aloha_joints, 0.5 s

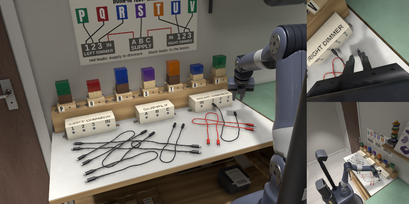R joints 17 27 84 -7 44 15, 565 -174 100, 38 -20 -90, -47 -88 0, 24. Torso joints 377. Base. Camera -345 546 621, 86 -28 -43, -33 -94 -5
[0.297, 0.468, 1.469, -0.121, 0.774, 0.265, 0.21, 0.377, 0.000, 0.000, 0.000]

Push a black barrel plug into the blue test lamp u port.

[0.297, 0.537, 1.499, -0.142, 0.678, 0.296, 0.21, 0.377, 0.000, 0.000, 0.000]
